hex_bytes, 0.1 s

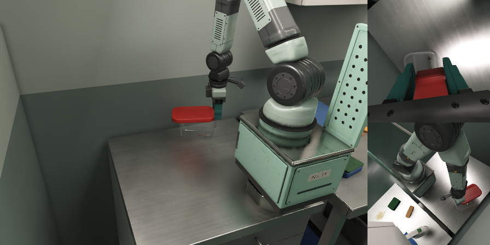R 151 543 1019, 6 99 8, 2 8 -100, 49. Camera 1541, 2 50 86, 100 -3 0

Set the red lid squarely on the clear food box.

8307CC82582181D86E958
